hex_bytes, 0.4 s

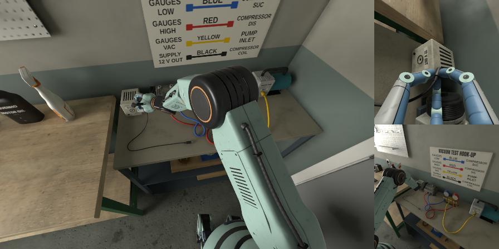R -255 554 538, -73 47 50, 30 -44 85, 9, tips 0 -12 145, 12 7 145, -10 6 145. Base. Camera 667, 0 82 58, 100 0 0

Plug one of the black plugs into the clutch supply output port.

7F966170D6167798EEFFF8008008007EF7F47F1800800800800800800
